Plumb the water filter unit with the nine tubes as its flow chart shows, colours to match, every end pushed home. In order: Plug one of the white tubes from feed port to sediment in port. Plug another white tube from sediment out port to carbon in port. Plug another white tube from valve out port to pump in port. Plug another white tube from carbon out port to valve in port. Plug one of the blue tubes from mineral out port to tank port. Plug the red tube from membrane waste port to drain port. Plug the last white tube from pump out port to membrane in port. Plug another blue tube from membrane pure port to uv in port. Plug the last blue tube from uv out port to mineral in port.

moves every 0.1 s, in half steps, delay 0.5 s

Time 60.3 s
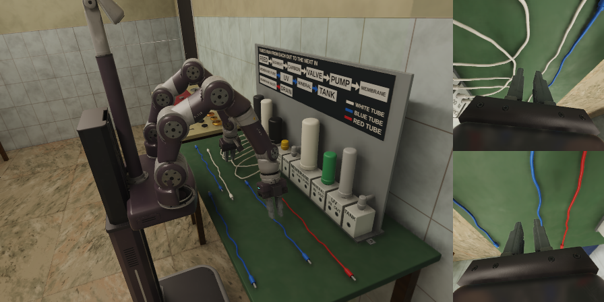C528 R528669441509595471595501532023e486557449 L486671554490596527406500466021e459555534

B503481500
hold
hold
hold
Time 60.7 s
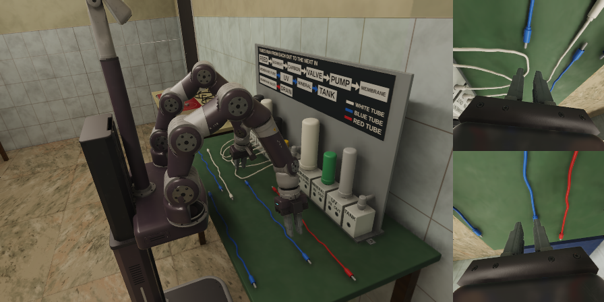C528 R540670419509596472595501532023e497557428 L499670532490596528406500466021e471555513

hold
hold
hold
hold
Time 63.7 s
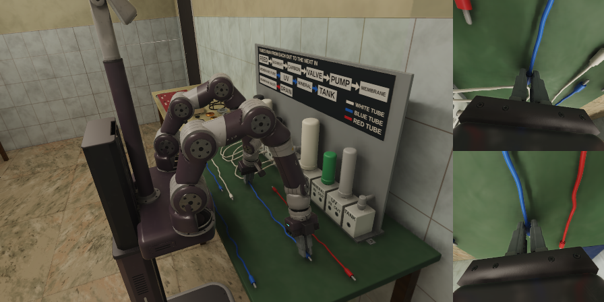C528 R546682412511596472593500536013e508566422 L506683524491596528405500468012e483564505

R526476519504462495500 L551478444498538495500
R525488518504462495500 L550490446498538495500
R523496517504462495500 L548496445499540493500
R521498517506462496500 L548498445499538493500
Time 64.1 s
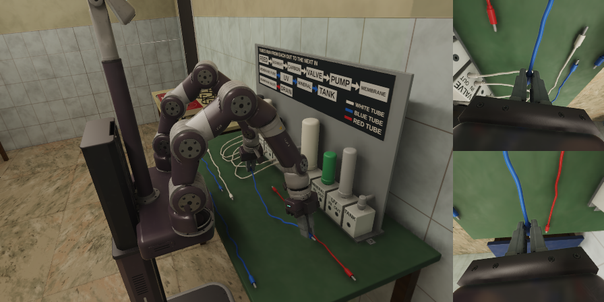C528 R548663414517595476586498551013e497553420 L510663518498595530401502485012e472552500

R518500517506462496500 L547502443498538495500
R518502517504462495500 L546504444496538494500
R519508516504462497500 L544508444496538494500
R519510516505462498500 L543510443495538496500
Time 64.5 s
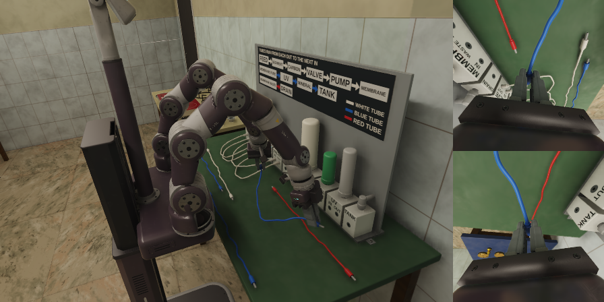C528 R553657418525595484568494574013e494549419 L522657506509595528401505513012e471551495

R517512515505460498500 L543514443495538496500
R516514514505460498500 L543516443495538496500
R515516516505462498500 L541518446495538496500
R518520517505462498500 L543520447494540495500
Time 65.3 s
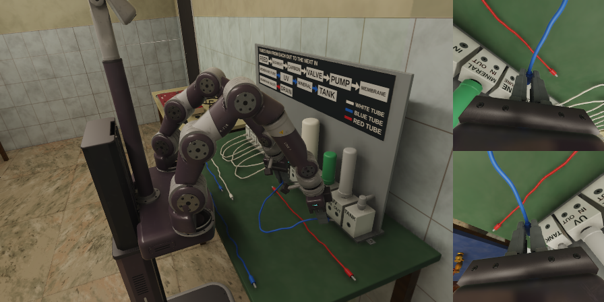C528 R562660425531595508517486598013e502551416 L542661482528595515424513564012e478557486

R532542517504470500500 L544546486495530497500
R525534512503480499500 L533536496496520498500
R513520506501490498500 L515520501497510496500
R501504503501496498500
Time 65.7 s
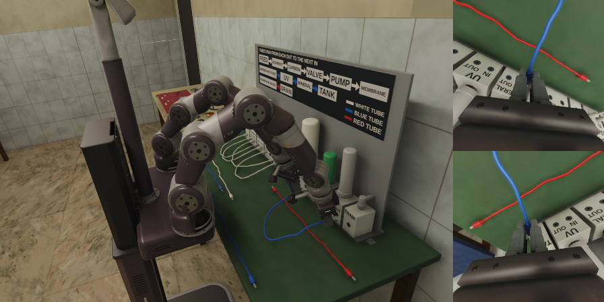C528 R567667428527594520489483598013e508559414 L552667471533594503446516582012e485564483

L496498503500500500500
hold
hold
hold
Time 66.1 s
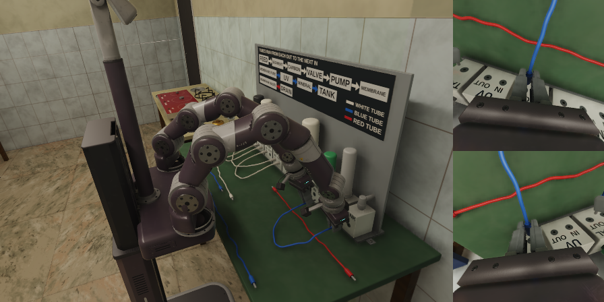C528 R575676431521594528469479593013e517569413 L562676467534594493465519592012e493575483

hold
hold
R496496503 L495498502
hold
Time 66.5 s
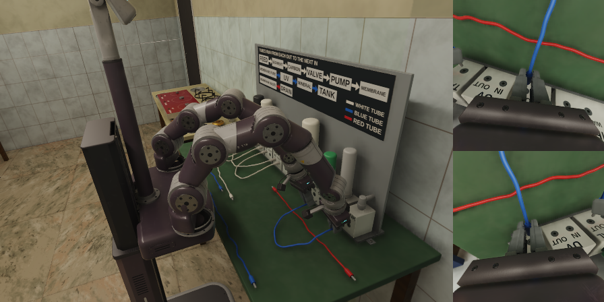C528 R575676431521593529467479592013e518570413 L563677467534594492467520592012e494576484

hold
hold
R507500499 L505496504
R516502499 L510494507
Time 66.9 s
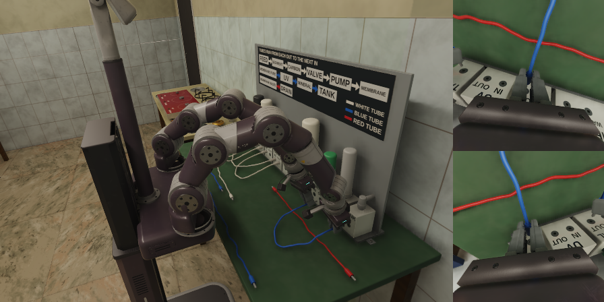C528 R575677432521593529467479592013e518570413 L563677467534594492467520592012e494576484

R517502501501500498500 L514496509
R517500506 L514498507499500497500
R514496507 L514498507
R514496507 L514498507
R514498507 L514496507
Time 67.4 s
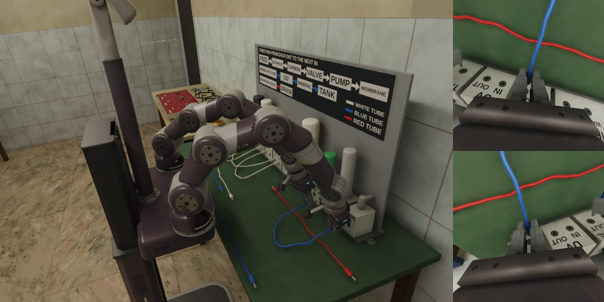C528 R576677432521593529467479592013e518571413 L563677467534594492467520592012e494576484

R518498509 L516496508
R526498510 L524496509
R530498512 L530496512
R532498513 L532496511
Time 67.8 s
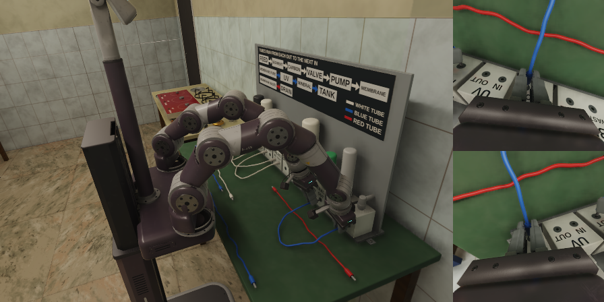C528 R580677432522593529467479592013e520573414 L567677469535593492467520592012e495578485

R537498515 L536496513
R540498514 L540496514
R542498515 L542496513
hold
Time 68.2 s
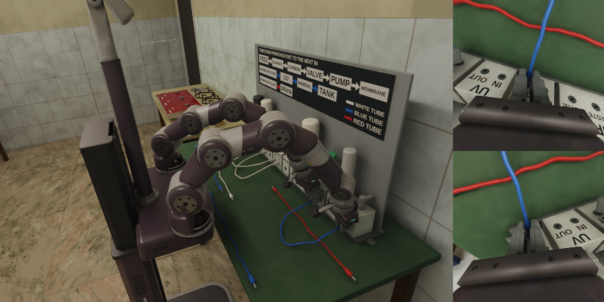C528 R582677433520594529467479592013e522575414 L569677470533594492467520592012e497580486

hold
hold
R535498514
R533498514 L532496511
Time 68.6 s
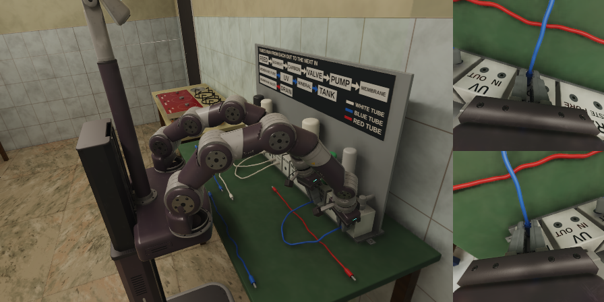C528 R583677433518594528467479592013e524577415 L570677470531595491467519592012e498583487

R522498510 L521498508
R511500505 L508498502
R501500503 L498500499
R493502501 L490500498
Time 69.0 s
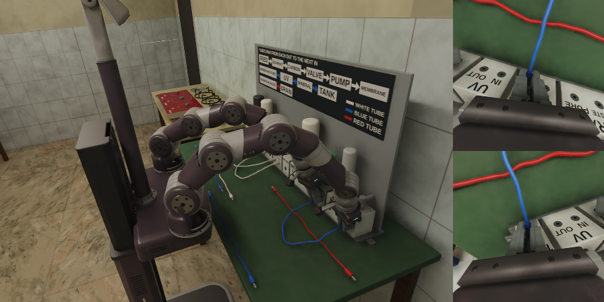C528 R584677433518594528467479592013e524577415 L570677470531595491467520592012e499584487

R491502500 L490498498
hold
hold
R495502502500500500510 L492498498500500500510
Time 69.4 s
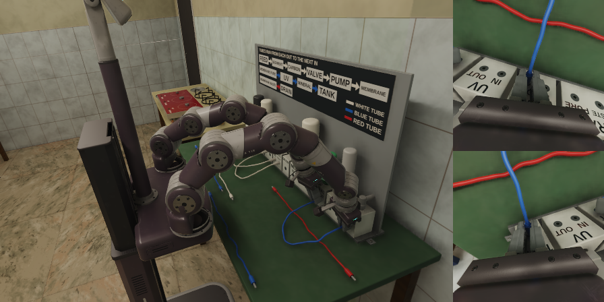C528 R584677433519594529467479592013e523576415 L571677470533594492467520592012e498582486

R495502502499500502509
L496498500
R497494501500502500500 L499496502499498502500
R494482495498510499500 L491484505501492503500
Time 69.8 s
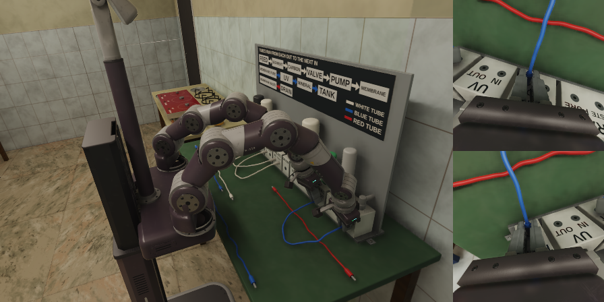C528 R584677433522593529466479592013e522574414 L571677470535593492467521592012e497580486

R486468487498518499500 L479468508502482501500
R482460478498528499500 L469462514503472499500
R482462472496536498500 L466462521504466502500
R486468469494538499500 L465468528504464502500
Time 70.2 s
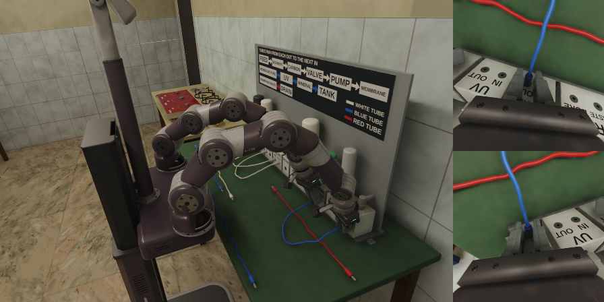C528 R583677433521593529467479592022e522574414 L570677470535593492467521592022e496579486

R488478470496538500500 L466476530505462504500
R489482468496538500500 L467482533505462504500
R488486465493538501500 L466486535505462504500
R489488466493538501500 L465490537505462504500
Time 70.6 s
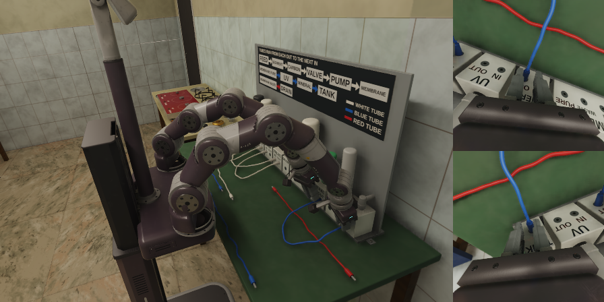C528 R581672431525593525479480596022e518569414 L566672471535593497456520587022e493574485

R489492466493538501500 L465492537505462504500
R492494465492540503500 L467494537504462506500
R492496465494540504500 L469496538504462506500
R492498465494540504500 L469500538504462506500
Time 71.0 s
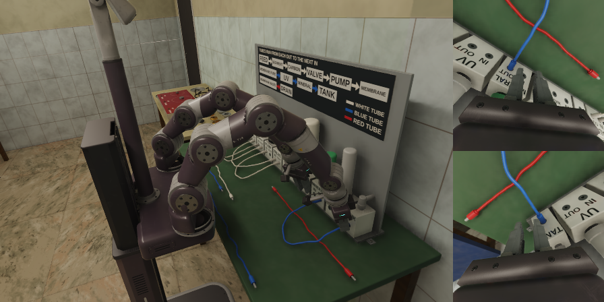C528 R579667424531594514506483598022e513562414 L559667477532594509433516572022e488568485

R492500465494540504500 L466502539504462506500
R492504465494540504500 L466504539502462505500
R492508465494538504500 L469506538502462505500
R494510466495540502500 L469510536501462507500
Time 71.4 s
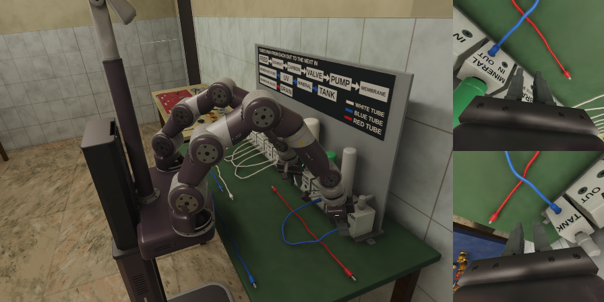C528 R577665416532595500534488593022e512559414 L552665485525595519415512551022e486565486

R493514468496540503500 L471514537501462507500
R493520468496540505500 L472520536502462505500
R495524469496538505500 L471526533500462504500
R496530471496538503500 L471532533500464504500
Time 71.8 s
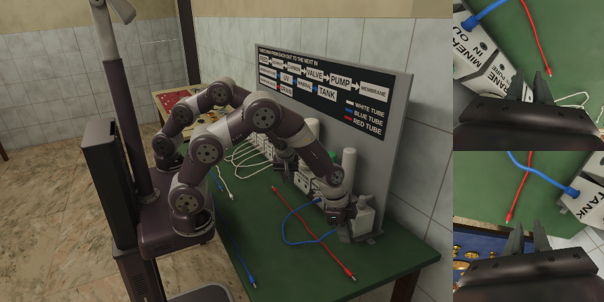C528 R576666408527595488560493580022e512560414 L546666493514595527404508525022e486565488

R495534473498536504500 L474534532500466504500
R495534478498530504500 L479532526499472502500
R495526487499522502500 L488526516499480502500
R496512494 L491514509499490502500
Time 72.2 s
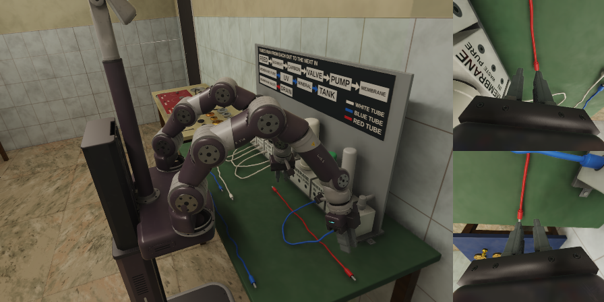C528 R575670401520596478581497559022e515564413 L540669501502595530400503497022e488567491

R496502498 L494504504500496500500
L497498501
hold
L500500500
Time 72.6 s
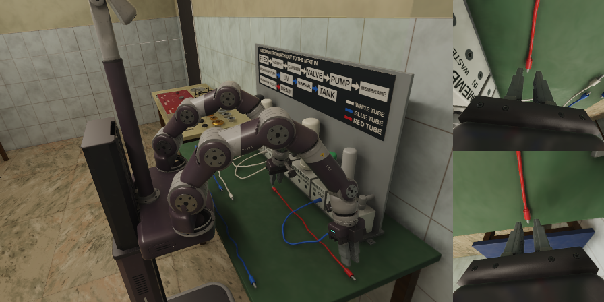C528 R574677395510596473593500536022e521571411 L535676507492596528404500472022e492572495

R497510507 L501514498
R495522511499498497500 L504526497
R497526507 L504532497499500497500
R498526504 L500530500
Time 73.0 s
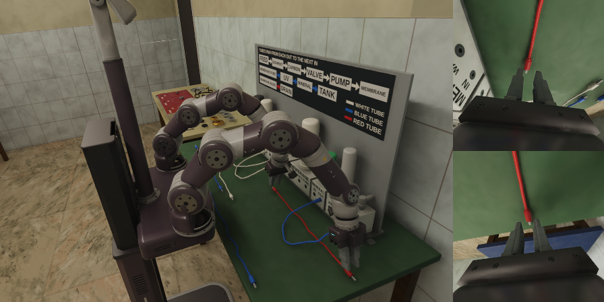C528 R574679394509596472595501532022e522573411 L534678508490596528406499467022e493573495

R497524501500500500500 L497526501
R497520501 L497520501
R497510501 L497512501
hold
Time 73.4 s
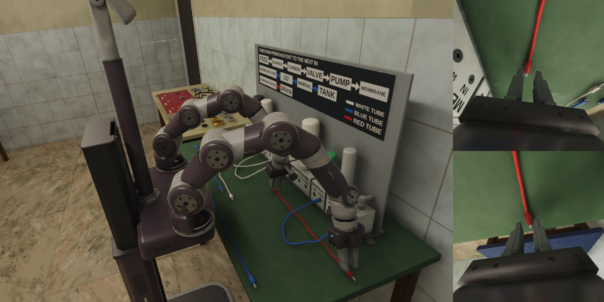C528 R574682395509596472595500532022e522575411 L535681508490596528405499467022e494576495

hold
R497500501500500500478 L499500502500500500477
hold
hold
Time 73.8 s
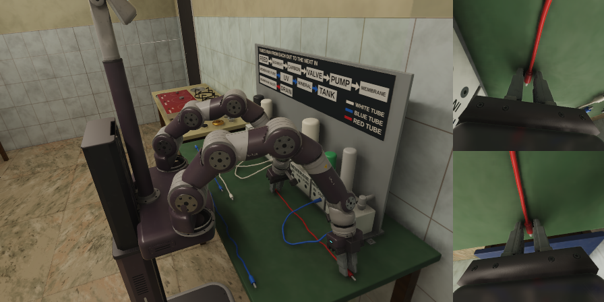C528 R574687395510596472595500532022e524578411 L535688507490596527406500467022e496580495

L497500501
hold
hold
R484484497 L484480497
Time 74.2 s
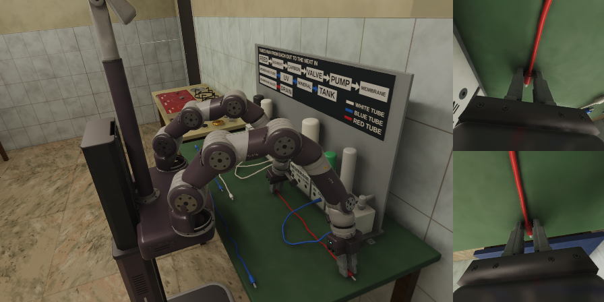C528 R574688395510595472595500533013e524579412 L535688507491596528405500467017e496580495

R469466492 L468458489
R454444485 L449436482
R441434481 L434424480
R431434476 L426422478
R425436476 L421426476
R420440478499498502500 L415434473501502503500
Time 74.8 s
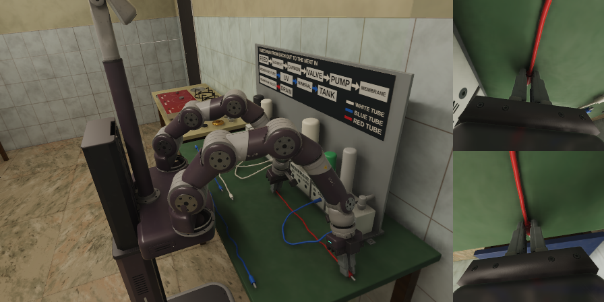C528 R573687395510596472595500533013e524578411 L535687507491596528405500467012e495578495

R417446489499494502500 L414444475501506503500
R427454523500482500500 L433454486500518500500
R443462559501470498500 L460462501499528497500
R462470584504464497500 L485472513500534496500
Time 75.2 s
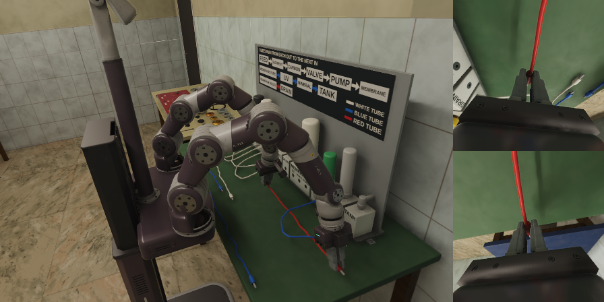C528 R561675391511595472594499533013e513565409 L523672503492596527405501468012e484563492

R478478594505464498500 L505478518502536496500
R486486595505464498500 L515484520502536496500
R492488596506462496500 L518486522500536496500
R495490599506462496500 L522490524499536493500
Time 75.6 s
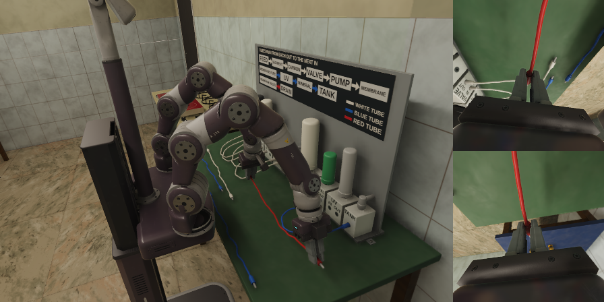C528 R545664390513595473592499539013e497553409 L506660497494596529403502474012e468551491

R497492600506462496500 L522492524499536493500
R498496603506462496500e493498514 L524496525498536495500e504488515
R500500604506462496500 L527498526498536495500
R501504606507462499500 L527502528498536495500
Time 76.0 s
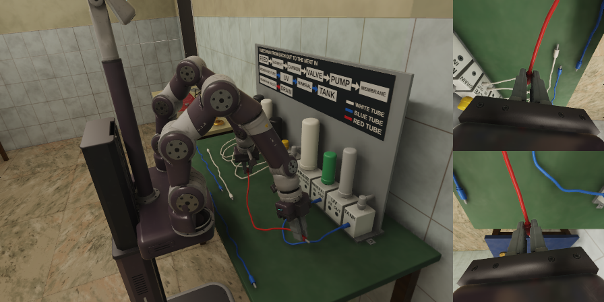C528 R540659408521595479579496561013e487548415 L506656501504596529400504500012e462547493

R502506607507462499500 L528504529498536495500
R504506608508462497500 L528506529498536495500
R503510610508462497500 L531508528496536494500
R503514610507462499500 L531512528496536494500
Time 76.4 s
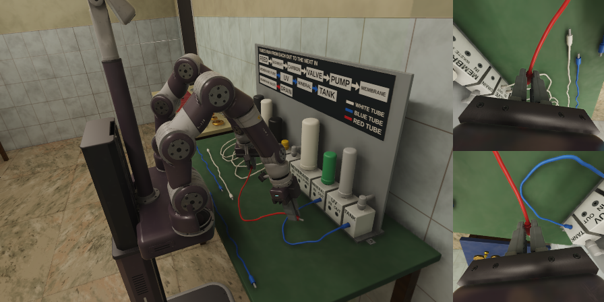C528 R539657429529595489559492580013e484547421 L511654506516595526404509526012e460545496

R505516611507462499500e537512557 L533514529496536494500e513504515
R509518604507464499500 L533516529495534496500
R509520593507466499500 L531518528497532496500
R510520587507468499500 L531524528497530496500
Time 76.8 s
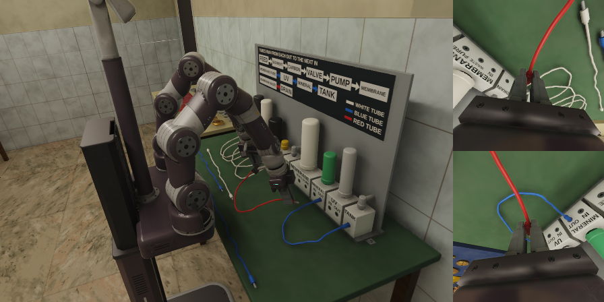C528 R540658451532595500535488593013e486549429 L518655512525595519415512551012e462545501

R512526587506468501500 L534530527497532496500
R518532588506466501500 L538538527495534496500e533548538
R523542586508464502500 L543550527495536496500e542558542
R527546575508466502500 L541556526495532496500
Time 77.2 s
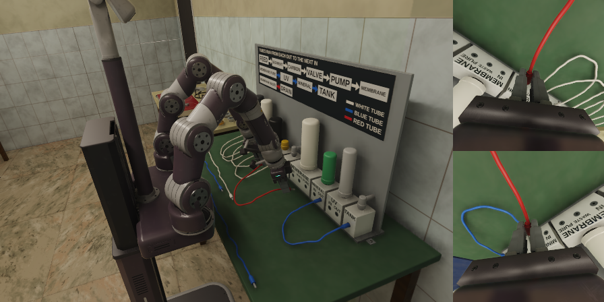C528 R541662474530595512509484598013e492552440 L525659518532594508431517571012e468547507

R526540552507474499500 L534550518497524496500
R517526530505484498500 L522534510499516497500
R507510512503492499500 L508514502
R499502502
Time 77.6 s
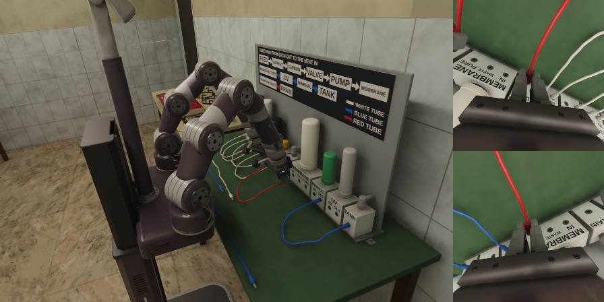C528 R544668492525594522486481597013e499559450 L533666525534594498450520584012e475555514

hold
hold
hold
hold
